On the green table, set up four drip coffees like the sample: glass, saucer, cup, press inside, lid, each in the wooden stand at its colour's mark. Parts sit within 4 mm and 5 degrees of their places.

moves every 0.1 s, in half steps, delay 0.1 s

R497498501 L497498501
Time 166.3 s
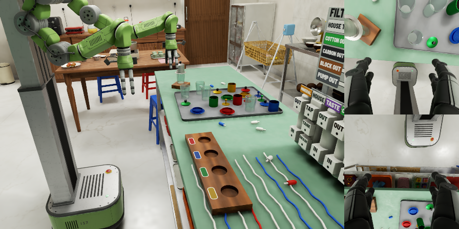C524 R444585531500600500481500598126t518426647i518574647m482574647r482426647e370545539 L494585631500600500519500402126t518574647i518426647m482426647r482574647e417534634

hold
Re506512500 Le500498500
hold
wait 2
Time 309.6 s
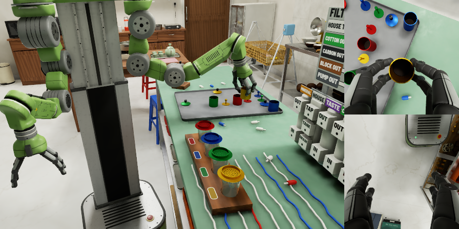C524 R382623423500600500592500540126t518426647i518574647m482574647r482426647e375586495 L585601546530594515543501410034t519525646i518475646m482475646r482525646e497574536

L477492389497528501500
L477490389497528501500
L475490390499528502500
L475492390499530502500
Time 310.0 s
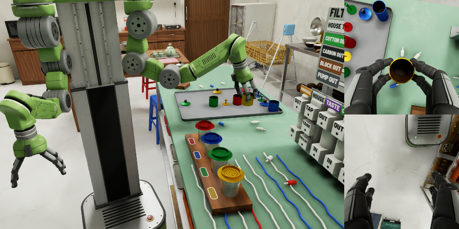C524 R382623423500600500592500540126t518426647i518574647m482574647r482426647e375586495 L581599523532594509524501403034t519525646i518475646m482475646r482525646e493574530

L472492391497530501500
L471490393497528501500
L469490392498528499500
L467490391498528499500
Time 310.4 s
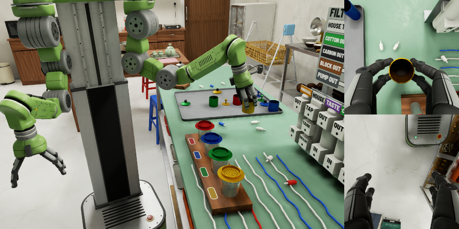C524 R382623422500600500592500540126t518426647i518574647m482574647r482426647e375586495 L575598499532595502504501400034t519525646i518475646m482475646r482525646e492573525

L467490393497528501500
L466490395497528501500
L464490394499528502500
L461490395500528500500
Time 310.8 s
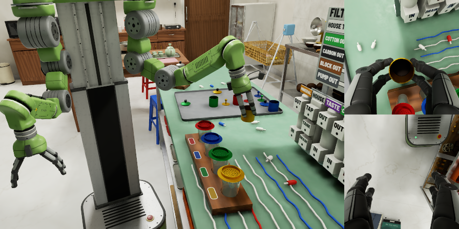C524 R382623422500600500592500540126t518426647i518574647m482574647r482426647e375586495 L569596476532595495484501401034t519525646i518475646m482475646r482525646e491572518

L461490395498528499500
L459490396497526501500
L459490396497526501500
L456490397497524501500
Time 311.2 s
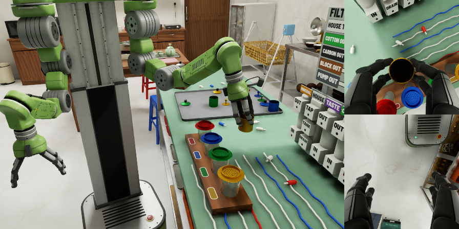C524 R382623422500600500592500540126t518426647i518574647m482574647r482426647e375586495 L560595454530595490465501406034t519525646i518475646m482475646r482525646e492570510

L456490397498524499500
L454490398498524499500
L452494397499524502500
L451496399499522502500
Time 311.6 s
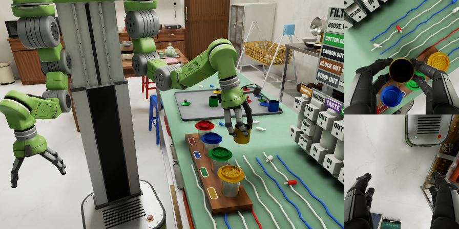C524 R382623422500600500592500540126t518426647i518574647m482574647r482426647e375586495 L551593432527595485449501414034t519525646i518475646m482475646r482525646e492566500

L453496400498520499500
L453500405498520499500
L461510423497516501500
L469522444497512501500
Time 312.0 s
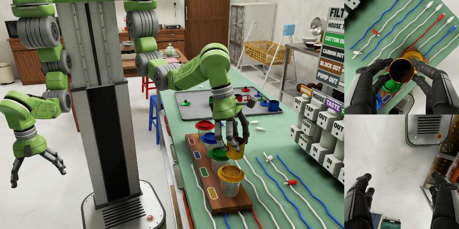C524 R382623422500600500592500540126t518426647i518574647m482574647r482426647e375586495 L541594411524595482437501422034t519525646i518475646m482475646r482525646e492562487

L483528469
L493528486
hold
L499506502498502499500t499487496i501517495m501517495r501482495
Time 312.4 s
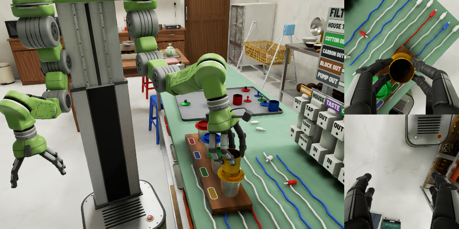C524 R382623422500600500592500540126t518426647i518574647m482574647r482426647e375586495 L538599405523595481434501424034t519525646i518475646m482475646r482525646e491562483

hold
hold
hold
hold
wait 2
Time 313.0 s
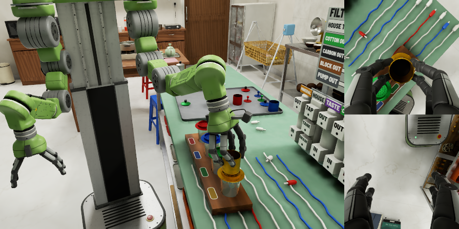C524 R382623422500600500592500540126t518426647i518574647m482574647r482426647e375586495 L538600405523595480434500425034t519524646i518475646m482475646r482525646e491563484

hold
L500498504
L500498506
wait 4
L501502503
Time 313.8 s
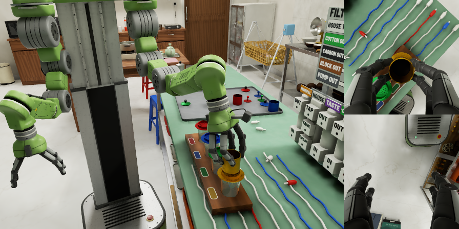C524 R382623422500600500592500540126t518426647i518574647m482574647r482426647e375586495 L538600405523595480434500425034t519524646i518475646m482475646r482525646e491563484

L501506503
L501508503
L499510502
L500510500
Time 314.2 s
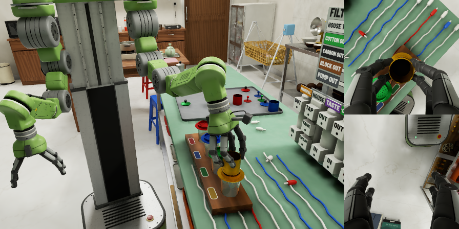C524 R382623422500600500592500540126t518426647i518574647m482574647r482426647e375586495 L538601405523595480434500425034t519524646i518475646m482475646r482525646e491564484

L500510500
L500506500
hold
hold
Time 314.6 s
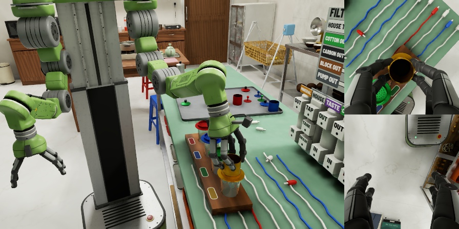C524 R382623422500600500592500540126t518426647i518574647m482574647r482426647e375586495 L538603405523595480434500425034t519524646i518475646m482475646r482525646e491565484

hold
Lt500493498i500509498m500509498r500491498
Lt500499500i500501500m500501500r500499500
L499496502t500501500i500499500m500499500r500501500
L499494502t500502500i500499500m500499500r500502500
L499484502t500502500i500498500m500498500r500502500
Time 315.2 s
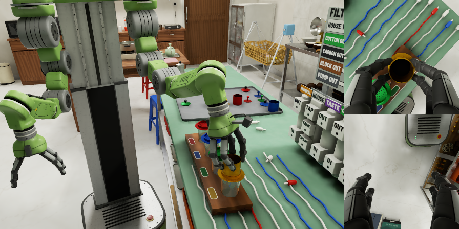C524 R382623422500600500592500540126t518426647i518574647m482574647r482426647e375586495 L538603405523595480434500425036t519525646i518473646m482473647r482526647e491565484

L498470504t500503500i500498500m500498500r500502500
L501446507500498500500t500508500i500492500m500492500r500508500
L505430513t500513500i500486500m500487500r500513500
L516438530501494503500t500513500m500487500r500513500
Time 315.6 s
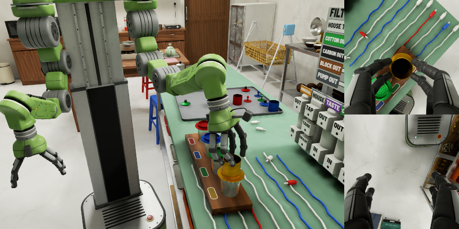C524 R382623422500600500592500540126t518426647i518574647m482574647r482426647e375586495 L538597405523595480434500425044t519530646i518470646m482470647r482530647e491562484

L526460552503490503500
L537484576503484503500i500496500
L547500595503482503500
L549510607505480504500
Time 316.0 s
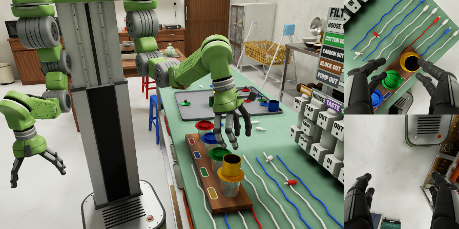C524 R382623422500600500592500540126t518426647i518574647m482574647r482426647e375586495 L543588415523596482439500421068t519543646i518458646m482458647r482542647e493559487

L546512608505478504500
L541516610504476506500
L536518610504476506500
L534516610505476504500
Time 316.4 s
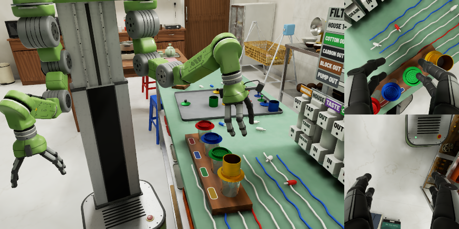C524 R382623423500600500592500540126t518426647i518574647m482574647r482426647e375586495 L552590434523596486450499413069t519543646i518457646m482457647r482542647e495563499

L534516612505476504500
L528516614504476506500
L526516615504474506500
L521516615504472506500
